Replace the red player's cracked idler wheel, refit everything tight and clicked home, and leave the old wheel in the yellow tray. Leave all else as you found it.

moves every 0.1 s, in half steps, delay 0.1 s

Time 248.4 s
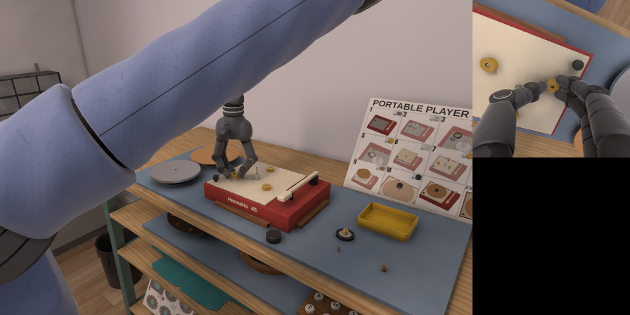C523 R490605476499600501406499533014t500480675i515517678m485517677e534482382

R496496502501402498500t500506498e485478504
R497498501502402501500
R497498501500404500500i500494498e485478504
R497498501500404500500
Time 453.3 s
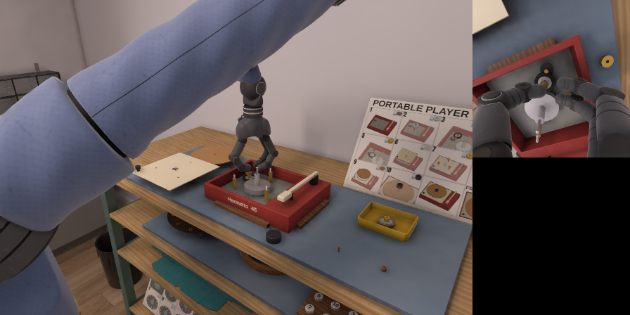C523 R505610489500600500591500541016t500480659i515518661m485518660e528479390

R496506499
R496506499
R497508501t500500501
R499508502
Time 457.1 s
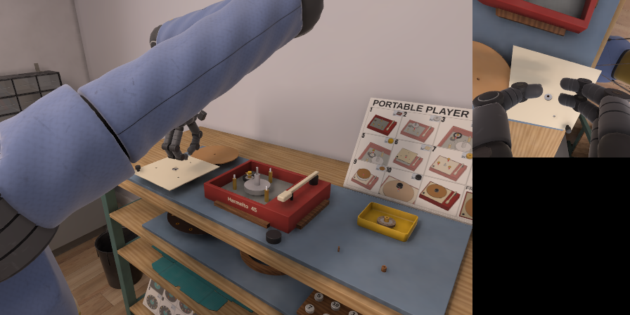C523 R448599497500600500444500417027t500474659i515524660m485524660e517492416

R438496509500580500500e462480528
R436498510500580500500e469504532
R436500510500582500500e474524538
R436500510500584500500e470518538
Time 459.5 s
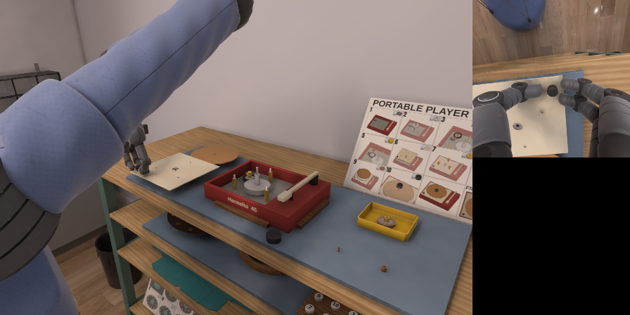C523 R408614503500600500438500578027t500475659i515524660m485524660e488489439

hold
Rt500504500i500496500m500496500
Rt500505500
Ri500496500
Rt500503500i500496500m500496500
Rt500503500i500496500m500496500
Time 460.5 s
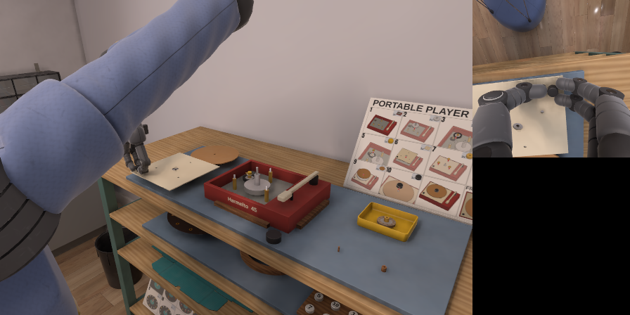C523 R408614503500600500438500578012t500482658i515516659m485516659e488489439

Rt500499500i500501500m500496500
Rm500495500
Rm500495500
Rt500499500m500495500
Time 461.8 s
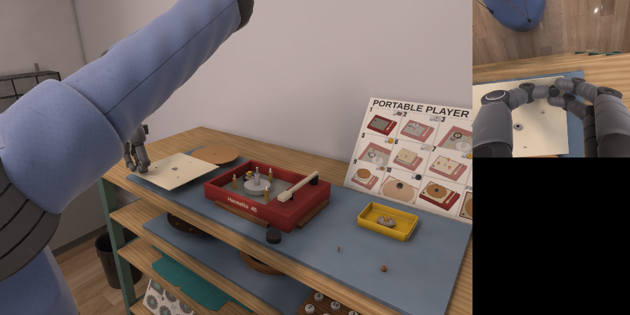C523 R408614503500600500438500578000t500486657i515514659m485504657e488489439

R498496499502500494500
R498494499501500488500t500507496i500490496
R496492499502500487500m500499499
R494486501503500488500
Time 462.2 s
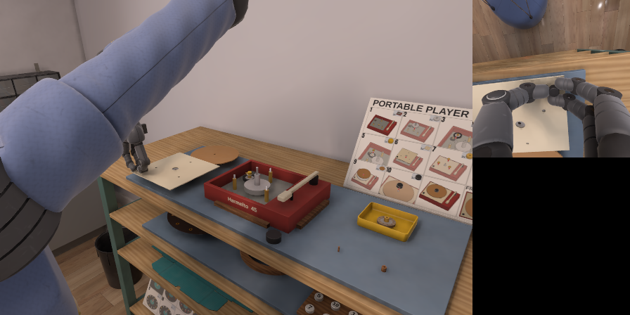C523 R408614503505600501438503578001t500486658i515515660m485504659e485488439

R498472499e477472499
R501456498
R509438494t500508494m500498498
R521428487t500510494i500489496m500497498e498436460
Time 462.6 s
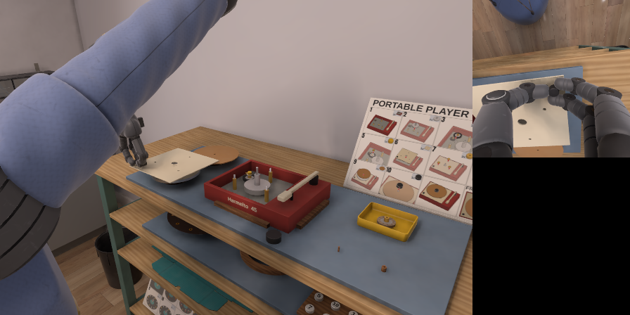C523 R408607503509600502438504578001t500486658i515514659m485505659e481482439

R542430477t500511493i500488495m500496497e505420443
R561440466e528438437
R577460460498500499500t500512492i500487494m500494497e554468438
R586480459e562486443
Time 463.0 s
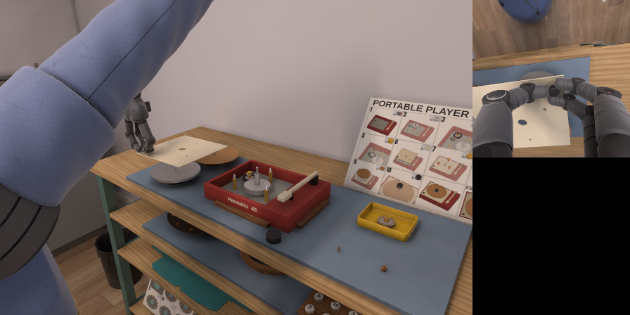C523 R419593498509600503438504578000t500487658i515514659m485504659e485468427

R588492456e565494443
R585496456499498497500e564496442
R585496456e562498440
R585496456m500497498e559498438
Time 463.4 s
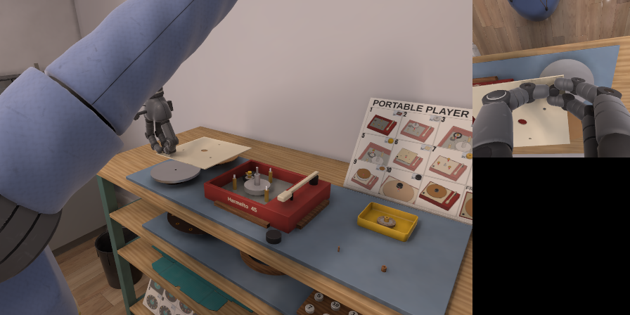C523 R439592488509600502437504578000t500487658i515514659m485503658e500466414

R585498456e557500437
R587498457e555502436
R587498457e551502435
R584498458e549504434
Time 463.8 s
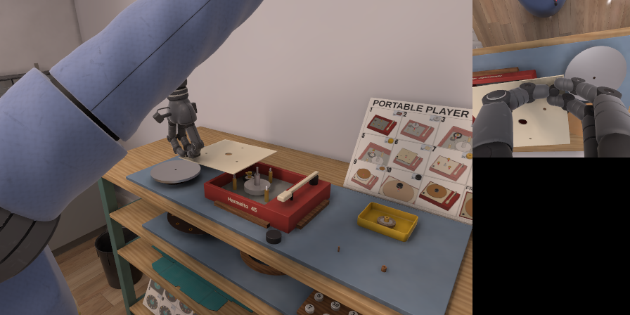C523 R458592479509600502437504578000t500487658i515514659m485503659e513466399

R573500463e542506441
R560502468e534508453
R541510479e525512474
R522516488e517512490
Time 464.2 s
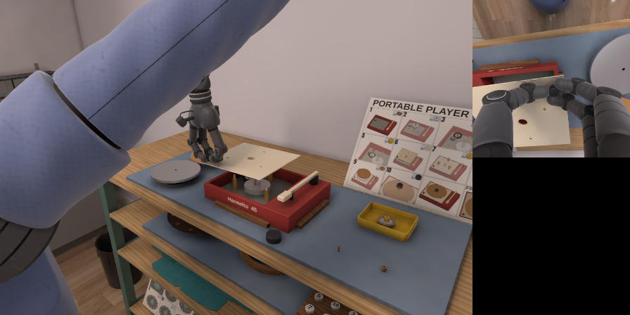C523 R474593471509600502437504578000t500487658i515514659m485503659e522467386

R508512496e507508500
Re502504501
hold
hold
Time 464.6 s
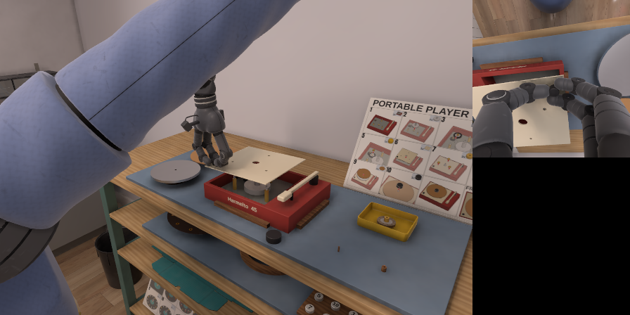C523 R476596471509600502437504578000t500487658i515514659m485503659e525469384

hold
R498500499502502497500
R499504497504504498500
R499502497504504498500
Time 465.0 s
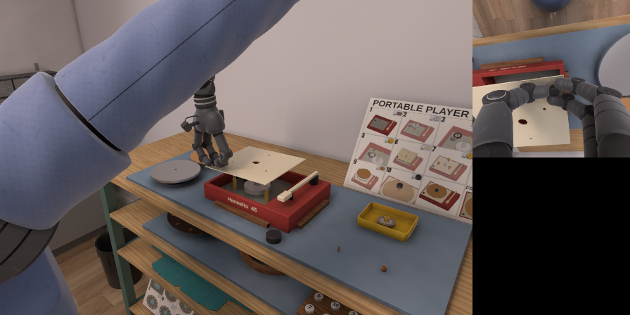C523 R476596470510599503438504578000t500487658i515514659m485503659e525469384

R500500500504504498500
R499502502
R497506501
R498508499
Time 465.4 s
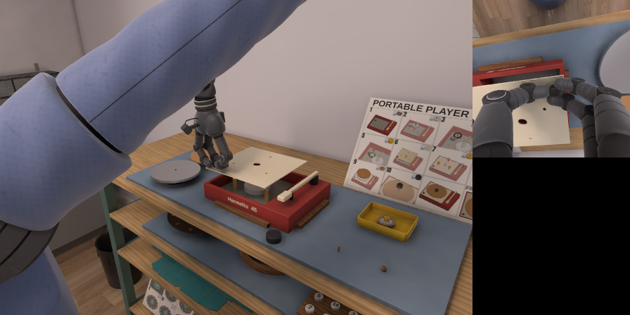C523 R477597470510599505440503580000t500487658i515514659m485503659e526470383

R498508499t500513491m500498499
R496506499
R496506499
R497508501
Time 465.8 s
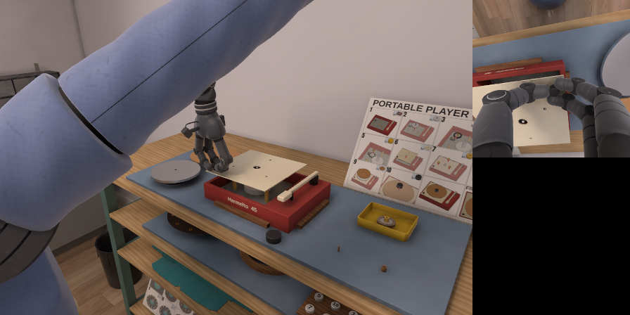C523 R477600470510599504440503580000t500487658i515514659m485504659e526471384

R497508501
R497508501
R497506498e503504502
R497508498e503504502
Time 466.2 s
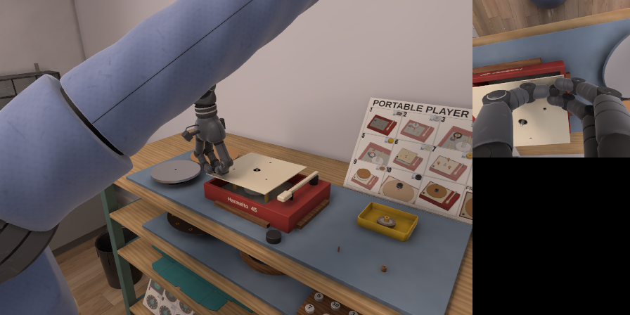C523 R477602470510599505440503580000t500487658i515514659m485504659e527473385

R497508501501500498500e502506504
R497508501e504510505
R497506501e504508505
R496506499e502508504
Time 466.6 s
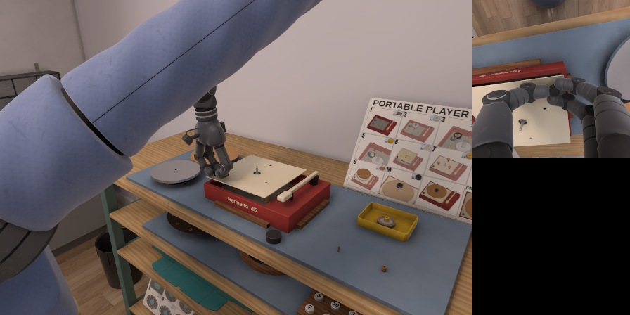C523 R477605470510599505440502580000t500487658i515514659m485504659e527474386

R496508499e502508504
Re502506504
R497500501
R496502499
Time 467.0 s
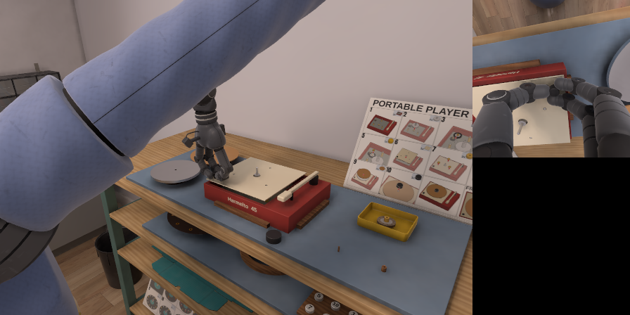C523 R477606470510599505440502580000t500487658i515514659m485504659e527475387

R497502498
R499500497
R499500497
R499500502
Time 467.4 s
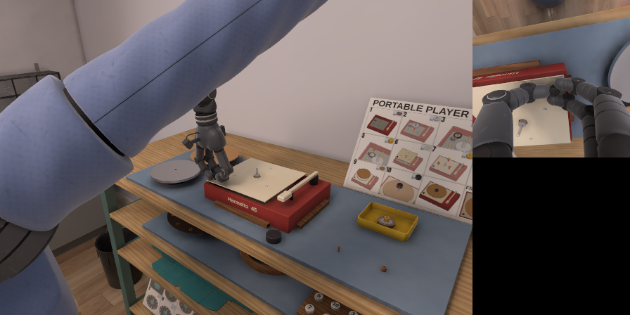C523 R477607470510599505440502580000t500487658i515514659m485504659e528475387

R498500503
R496502502
R496502499
R497502498
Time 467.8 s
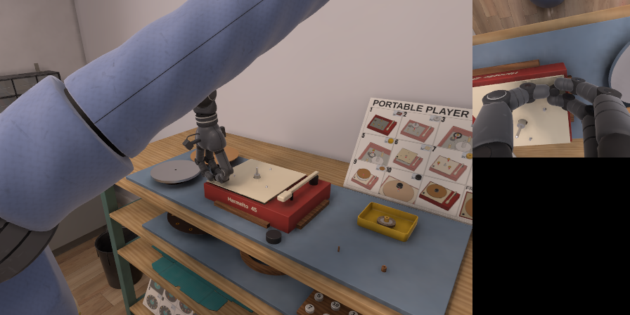C523 R477608471510599505440502580000t500487658i515514659m485504659e528476388

R497504498
R498504499
R497502501
hold
